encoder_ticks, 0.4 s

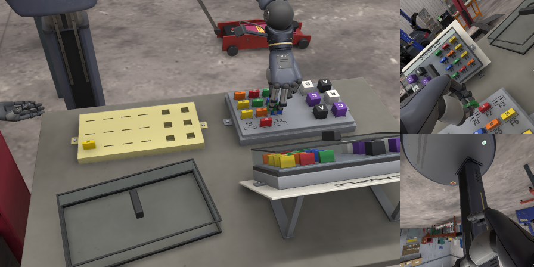R joints 1 53 -86 74 -27 53 -129, 60 -171 684, 5 98 20, -57 19 -80, 96, tips 15 -12 123, 21 106 124, 4 106 125, -13 107 122, -28 104 102. L joints 88 75 -102 79 98 -37 -8, 586 500 975, 4 -2 -100, -99 16 -4, 4, tips 15 -37 124, 25 -56 126, 6 -57 125, -10 -42 56, -22 -42 51. Torso joints 747. Base. Camera 1305 79 1666, -68 21 -70, 29 96 0
2056,2650,1071,2892,1739,2656,580,96,15,-12,123,21,106,124,4,106,125,-13,107,122,-28,104,102,3050,2898,885,2949,3167,1628,1954,4,15,-37,124,25,-56,126,6,-57,125,-10,-42,56,-22,-42,51,747,0,0,2048

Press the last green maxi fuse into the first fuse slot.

2055,2649,1071,2890,1739,2657,579,96,15,-12,123,21,106,124,4,106,125,-13,107,122,-28,104,102,2985,2872,897,2860,3234,1671,1881,0,18,-59,115,21,-43,120,5,-46,120,-10,-43,56,-21,-41,51,747,0,0,2048
